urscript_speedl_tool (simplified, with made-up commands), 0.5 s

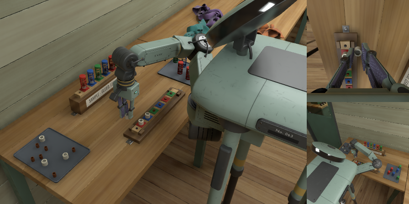R -92 784 889, -1 100 0, -84 -1 54, 18. Base. Camera 882, 1 63 77, 100 -1 0

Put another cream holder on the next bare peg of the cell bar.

speedl(in_tool([-0.195, -0.064, 0.008, 0.00, 0.00, 0.00]), a=5)
rq_move(228)
set_base([0.000, 0.000, 0.000])
